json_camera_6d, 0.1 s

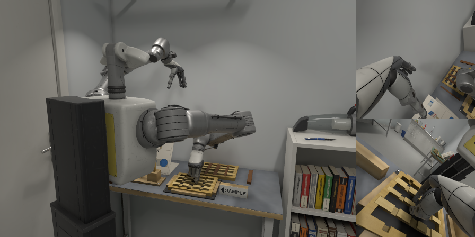R 96 316 1294, -3 98 18, -33 16 -93, 6, tips 16 35 134, 17 66 135, 7 49 68, -11 47 60. L -5 -182 1406, 0 98 20, -65 15 -74, 104, tips 9 10 133, 25 -112 135, 6 -113 135, -11 -113 131. Base. Camera 602, -1 -98 -20
{"right": {"position": [0.096, 0.316, 1.294], "rotation": [0.943, 0.089, -0.319, -0.330, 0.156, -0.931], "gripper": 0.006, "thumb": [0.016, 0.035, 0.134], "index": [0.017, 0.066, 0.135], "middle": [0.007, 0.049, 0.068], "ring": [-0.011, 0.047, 0.060]}, "left": {"position": [-0.005, -0.182, 1.406], "rotation": [0.760, 0.125, -0.638, -0.650, 0.152, -0.744], "gripper": 0.104, "thumb": [0.009, 0.010, 0.133], "index": [0.025, -0.112, 0.135], "middle": [0.006, -0.113, 0.135], "ring": [-0.011, -0.113, 0.131]}, "base": [0.000, 0.000, 0.000]}

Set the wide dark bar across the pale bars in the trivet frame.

{"right": {"position": [0.119, 0.297, 1.299], "rotation": [0.977, 0.065, -0.203, -0.211, 0.160, -0.964], "gripper": 0.013, "thumb": [0.015, 0.028, 0.134], "index": [0.016, 0.073, 0.135], "middle": [0.007, 0.048, 0.075], "ring": [-0.011, 0.046, 0.066]}, "left": {"position": [-0.005, -0.182, 1.405], "rotation": [0.760, 0.127, -0.638, -0.650, 0.152, -0.744], "gripper": 0.104, "thumb": [0.009, 0.010, 0.133], "index": [0.025, -0.112, 0.135], "middle": [0.006, -0.113, 0.135], "ring": [-0.011, -0.113, 0.131]}, "base": [0.000, 0.000, 0.000]}
